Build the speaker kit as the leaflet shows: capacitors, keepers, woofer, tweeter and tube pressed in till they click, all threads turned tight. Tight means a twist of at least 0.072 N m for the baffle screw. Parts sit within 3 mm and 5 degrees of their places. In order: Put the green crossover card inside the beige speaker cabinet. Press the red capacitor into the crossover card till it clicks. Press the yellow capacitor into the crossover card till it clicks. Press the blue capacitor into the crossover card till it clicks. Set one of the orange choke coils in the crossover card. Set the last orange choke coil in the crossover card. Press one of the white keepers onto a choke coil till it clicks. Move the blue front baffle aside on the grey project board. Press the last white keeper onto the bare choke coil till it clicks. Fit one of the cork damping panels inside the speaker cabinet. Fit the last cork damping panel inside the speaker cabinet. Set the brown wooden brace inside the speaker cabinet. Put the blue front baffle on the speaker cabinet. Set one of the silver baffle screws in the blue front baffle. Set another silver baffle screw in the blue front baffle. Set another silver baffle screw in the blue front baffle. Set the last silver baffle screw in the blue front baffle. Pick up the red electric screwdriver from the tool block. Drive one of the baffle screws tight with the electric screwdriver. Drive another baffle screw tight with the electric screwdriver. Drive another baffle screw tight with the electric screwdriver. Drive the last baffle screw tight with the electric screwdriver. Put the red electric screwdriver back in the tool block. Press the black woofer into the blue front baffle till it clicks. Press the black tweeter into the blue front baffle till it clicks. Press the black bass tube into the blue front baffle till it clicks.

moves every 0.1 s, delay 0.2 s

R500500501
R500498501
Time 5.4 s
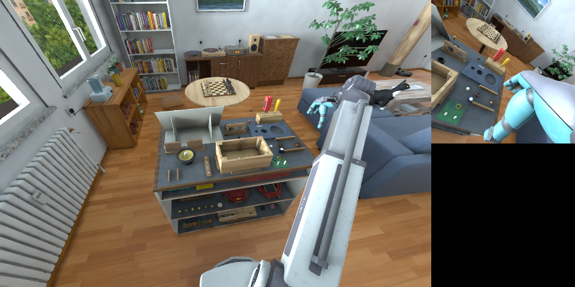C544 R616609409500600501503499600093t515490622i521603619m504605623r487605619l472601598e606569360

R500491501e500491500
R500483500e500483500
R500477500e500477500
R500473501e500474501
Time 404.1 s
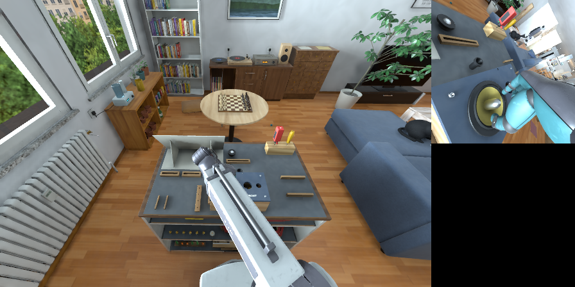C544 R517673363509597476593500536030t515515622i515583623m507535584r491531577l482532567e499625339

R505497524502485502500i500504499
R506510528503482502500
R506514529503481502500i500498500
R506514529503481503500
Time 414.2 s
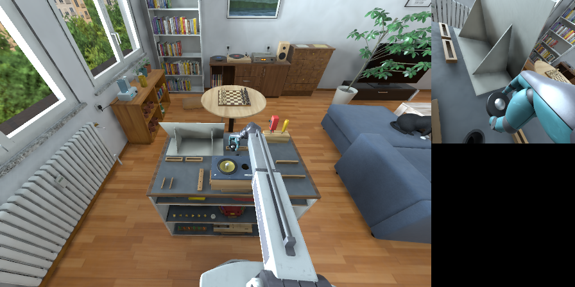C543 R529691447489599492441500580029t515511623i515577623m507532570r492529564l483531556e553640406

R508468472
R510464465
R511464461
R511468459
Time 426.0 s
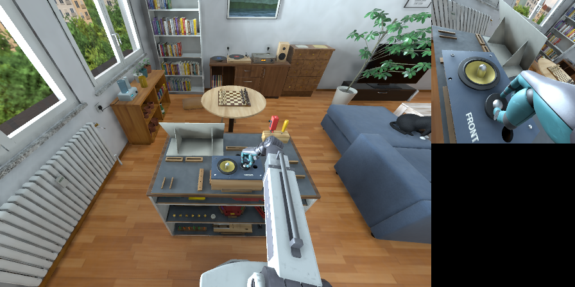C543 R544678398491599488440504580007t516531620i516569623m506536585r491531576l482532568e564627359

Rl500501501
hold
Ri499504500
R500501501t500501500i499503500
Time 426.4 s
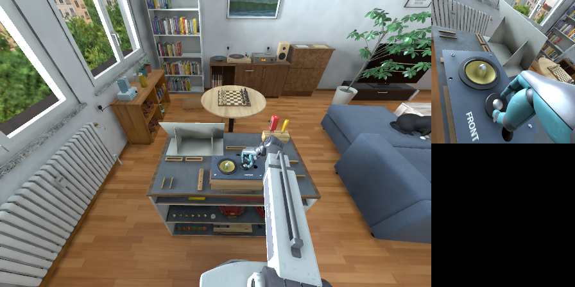C543 R544677397491599487440505580015t515523622i515570623m506536587r491531578l482532570e563626359

R500491504499500499500t500498500i499507500
R500479508t500494500i500512499
R499484523501499499500t500491500i500510499
R498500540502498499500t500492500i500506500
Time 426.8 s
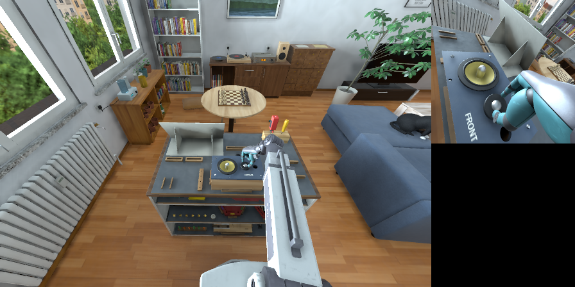C543 R544674398492599486440506580018t515522622i514574623m506536587r491531578l481532570e563625359

R498511550503497499500
R497514551503497498500
R496514550504497498500
R495515549505496498500
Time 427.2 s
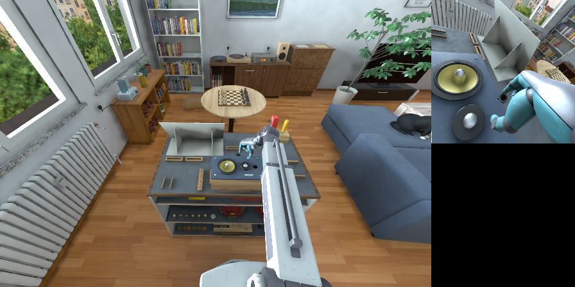C543 R543675414494599489438505578031t515514622i515583623m506536587r491531578l481532570e563623373

R494518534507495498500i500499500
R493520516509494497500
R494522504507496498500
R497523500
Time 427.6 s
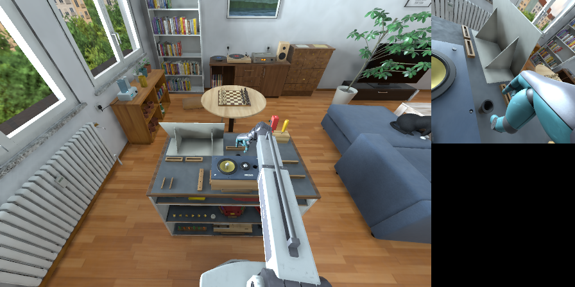C543 R540682431498600496433502574031t515513622i515582623m506536587r491531578l481532570e560629390

R500516500
R501507500
hold
hold
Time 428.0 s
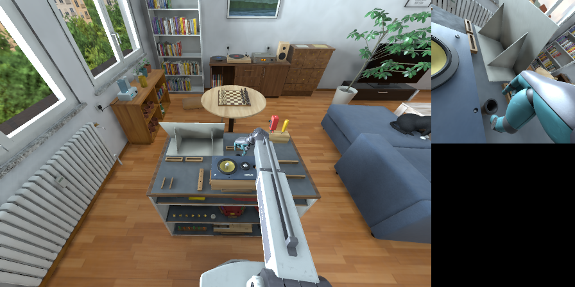C543 R539689432499600500431500572031t515513622i515581623m506536587r491531578l481532570e559637389

hold
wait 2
R500510500500499499500t500503500i500498500
R499519500t500505499i500495500l501500500
R499522500t501522496i502478498m500499497r500499497l501499498
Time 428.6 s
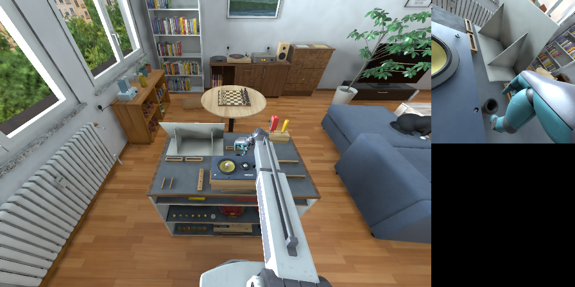C543 R539690432500600500431500572031t515513622i515581623m506536587r491531578l481532570e559637389

R500518500t500500501i500499500m500500501r500501500l501500501
R500510500t500495501m500500501r500500501
Rt499490502i499511500
Rt500496501i500505500
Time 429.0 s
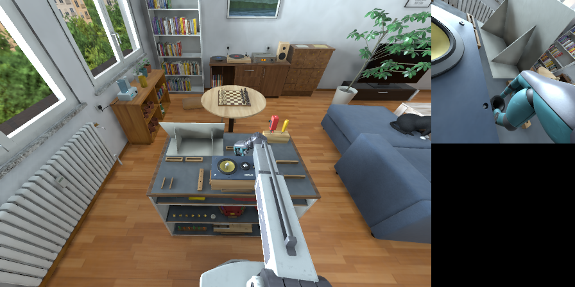C543 R539697432500600500430500572016t515523621i515572623m506536586r491531577l482532570e558643389

Rt500499500i500501500r500500499
R501500500t500504500i500498500
R501501500t500507500i500496500
R501502501t500505500i500496500
Rt500503500i500495500
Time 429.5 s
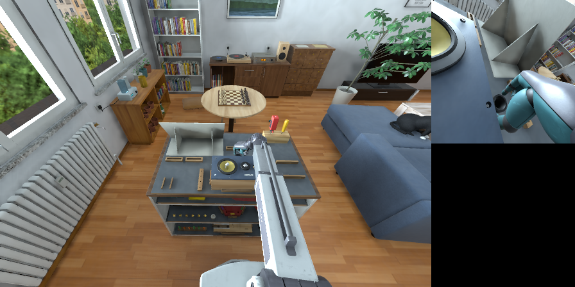C543 R538699432500600500430500572024t515518622i515578623m506536587r491531579l482532571e558645389

Rt500503500i500495500
Rt500503500i500494500
Rt500504500i500494500
R500500500t500504499m500500499
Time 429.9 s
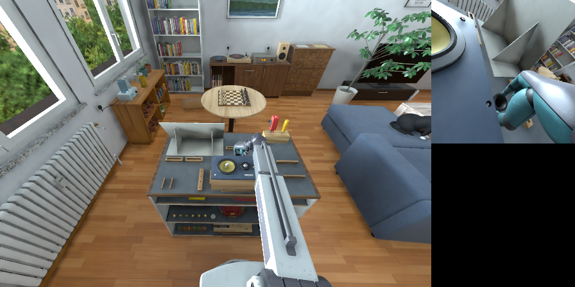C543 R539699432500600500430500572017t515522622i515573623m506536587r491531579l482532571e558645389

Rt501510497i501490499m500499496r500499496l501500497
Rt502516495i502485497m500498496l502499496
Rt502517495m500498496r500499496
R501498500t501519495i502483497m500498496r500499496l502499496
